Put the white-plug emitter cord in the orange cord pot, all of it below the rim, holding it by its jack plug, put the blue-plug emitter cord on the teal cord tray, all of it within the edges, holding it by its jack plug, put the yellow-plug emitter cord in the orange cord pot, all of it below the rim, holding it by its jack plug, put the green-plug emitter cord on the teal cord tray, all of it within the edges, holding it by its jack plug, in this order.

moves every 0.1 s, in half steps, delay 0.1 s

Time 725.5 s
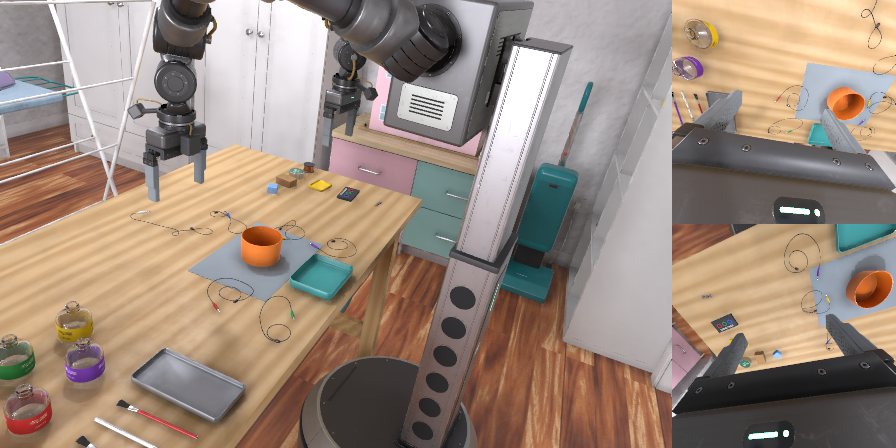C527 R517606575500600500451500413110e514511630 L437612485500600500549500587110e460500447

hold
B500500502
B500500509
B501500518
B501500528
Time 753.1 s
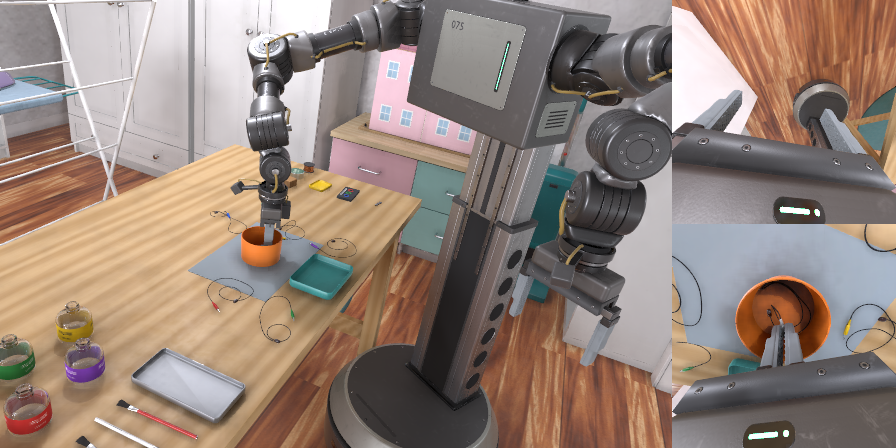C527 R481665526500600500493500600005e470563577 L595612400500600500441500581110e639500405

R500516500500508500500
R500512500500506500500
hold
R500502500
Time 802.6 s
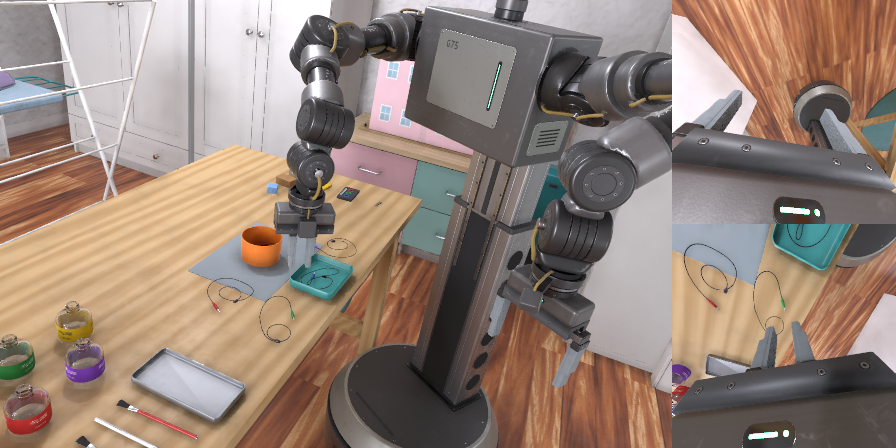C527 R501641472500600501598499521022e499544527 L589625400500600500444500583110e633512404

R500546502e500546500 L500544502e500546500
R500540502e498542500 L500540500e502542502
R498524500e496528503 L500526500e506532503
hold
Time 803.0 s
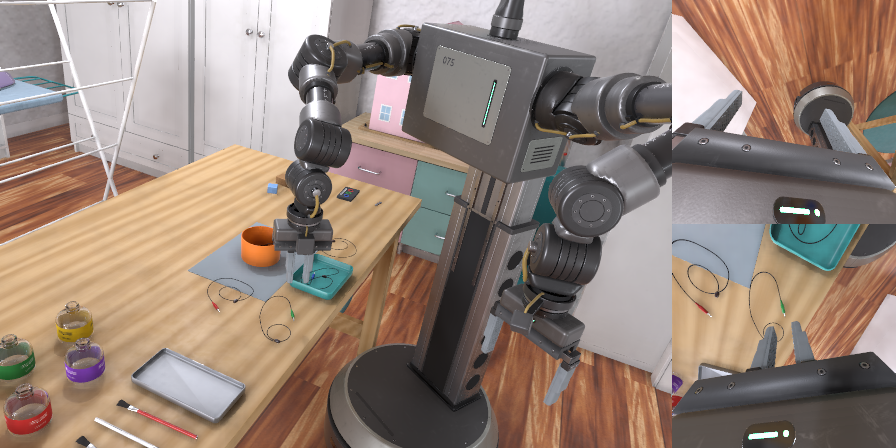C527 R501650472500600500598500521022e499553527 L589634401500600500444500583110e634521404

hold
hold
hold
hold
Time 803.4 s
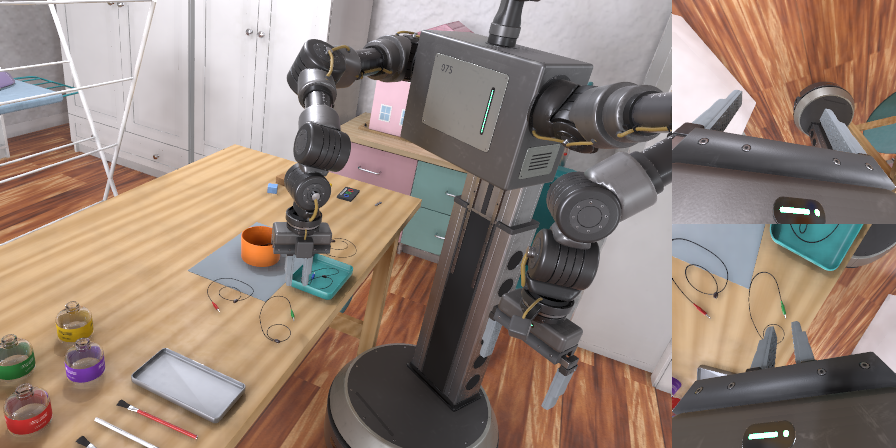C527 R501651472500600500598500521022e498555527 L589635401500600500444500583110e634523404

R500510500
R502520500500498502500
R502542502
R500562502
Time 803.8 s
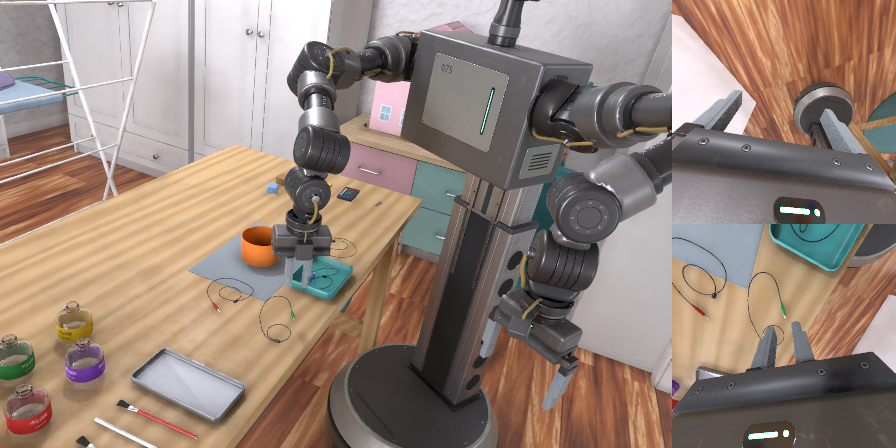C527 R501653472500600501598500521022e499556527 L589635401500600500444500583110e634523404

R500576502498500500500
R500572500
R500558500e514554498
R500542500
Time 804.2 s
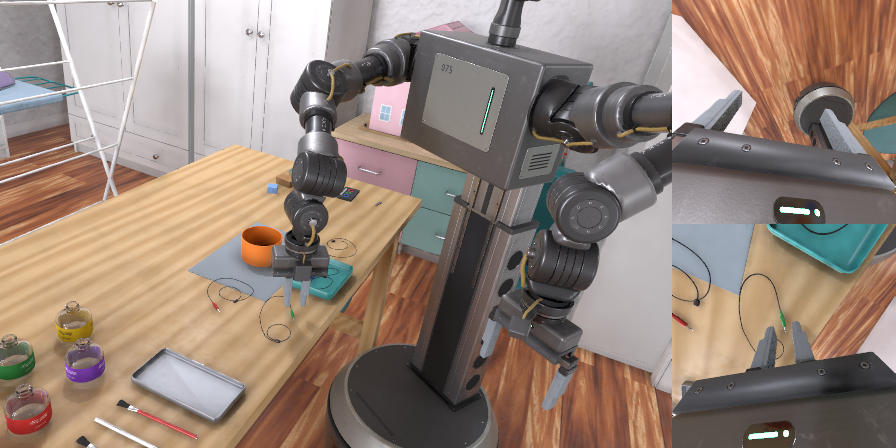C527 R501666472500600500598500522022e501566526 L589635401500600500444500583110e634523404

R500526500
R500514500
hold
hold
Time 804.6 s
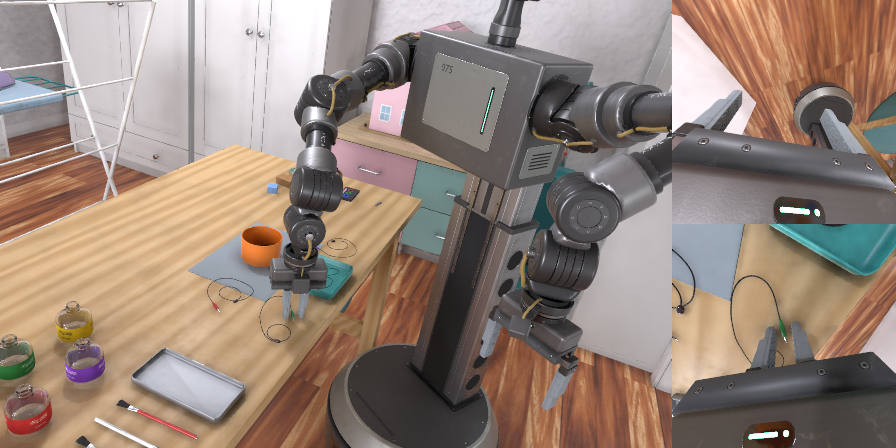C527 R501672472499600500598501522022e503572526 L589635401500600500444500583110e634523404

hold
R500500500500500500478
hold
hold
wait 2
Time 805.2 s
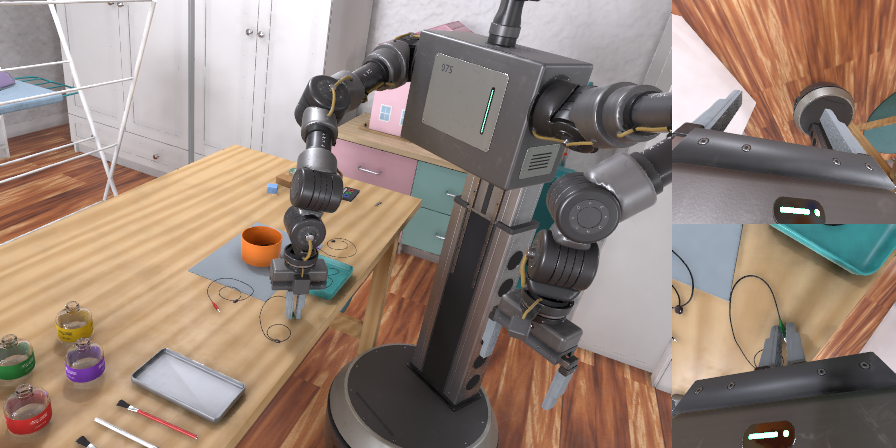C527 R501672472499600500598501522006e504572526 L589635401500600500444500583110e634523404

hold
R500496500
R500490500
R500470500
R500442500
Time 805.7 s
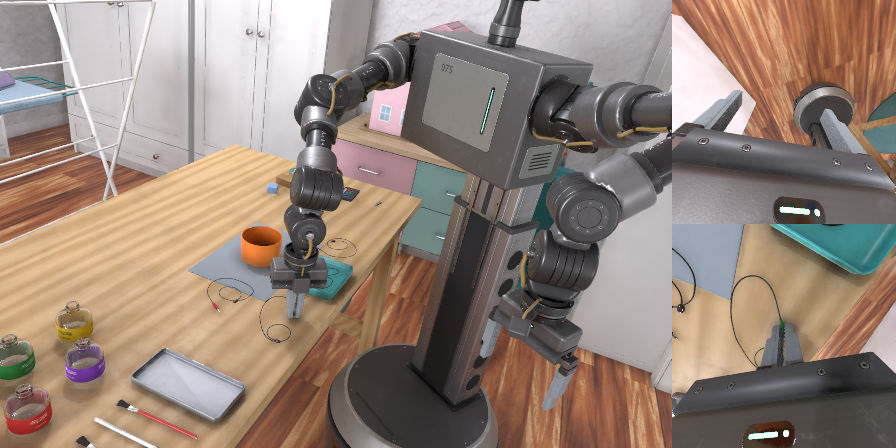C527 R501671472499600500598501522005e503572526 L589635401500600500444500583110e634523404

R500408498
R497380492500500498500
R498358482498498498500
R498350472496498499500e500396500
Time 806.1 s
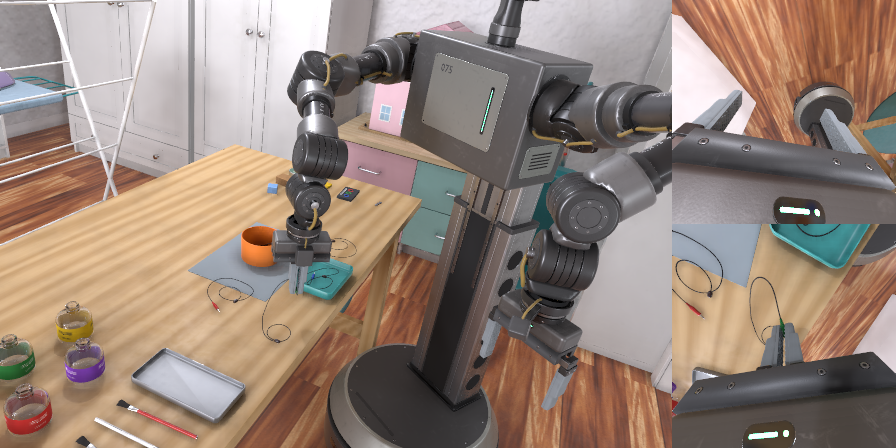C527 R501651471500600499598501522005e499560527 L589635401500600500444500583110e634523404

R501348462494492497500
R502346453492484497500
R503346451488474498500
R508346453486464500500e540394497
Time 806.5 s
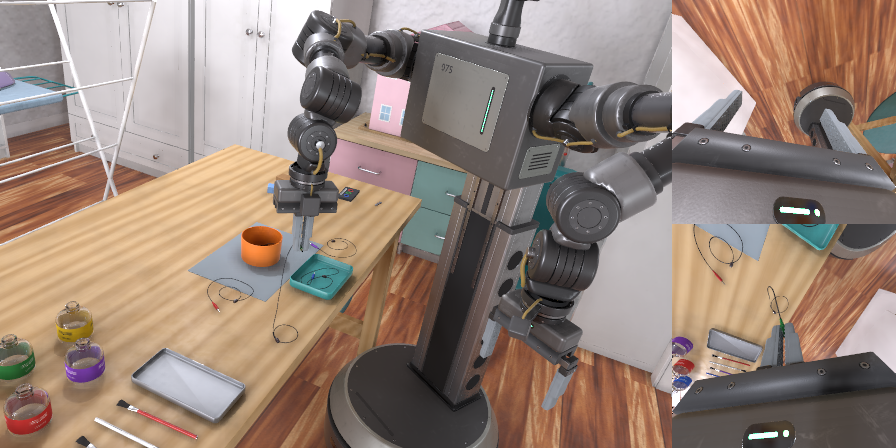C527 R501621463501600494596501529005e500540527 L589635401500600500444500583110e634523404

R512346458486452502500e547388504
R515346466486444504500e551394507
R520350481487438506500
R525358505487434508500
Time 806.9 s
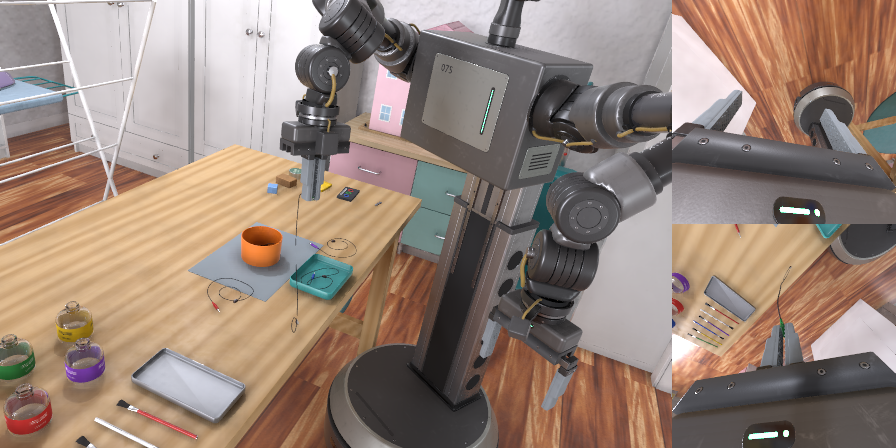C527 R503591455503599485581506559005e508519528 L589635401500600500444500583110e634523404

R527378535489434510500
R531400566491432509500
R537432596493432511500
R542458617496432513500
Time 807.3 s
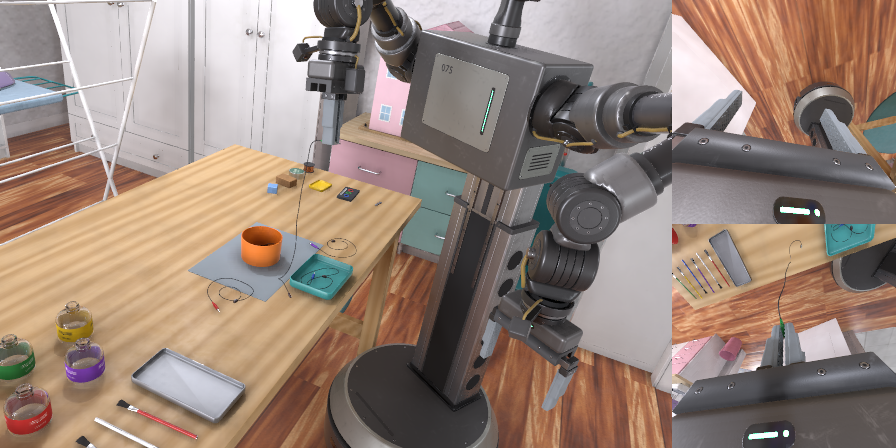C527 R509568463504598480545516588005e509501539 L589635401500600500444500583110e634523404

R544482629498434512500
R541494634500434512500
R536500632500436512500
R534502629498438512500
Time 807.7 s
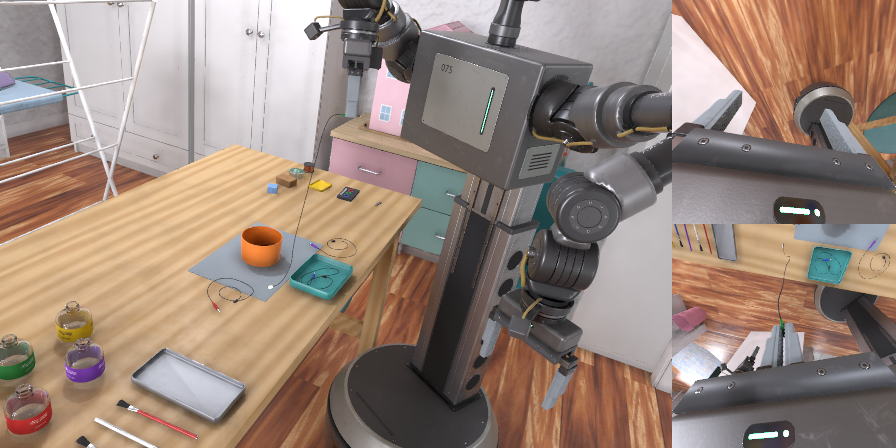C527 R518564488504598479500521598005e499491560 L589635401500600500444500583110e634523404

R530502615499444510500
R524502598499452508500
R517502576501462506500
R512502555501474504500 L500500498
